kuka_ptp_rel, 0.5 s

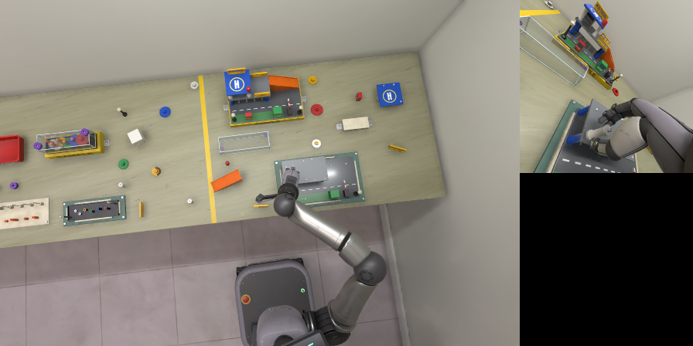R joints 138 27 52 94 92 72 -98, 561 -100 112, 1 -5 -100, 91 -40 3, 24, tips 13 21 104, 20 58 105, 5 57 105, -8 35 51. Torso joints 550. Base. Camera 405 18 1319, 16 -2 -99, -15 -99 0

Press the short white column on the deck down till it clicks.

PTP_REL {A1 1.49, A2 1.73, A3 1.99, A4 -1.63, A5 3.29, A6 1.05, A7 -2.73}
GRIP(24.0)
SET_ring({ring_x 0.0, ring_y -0.3, ring_z 2.6})
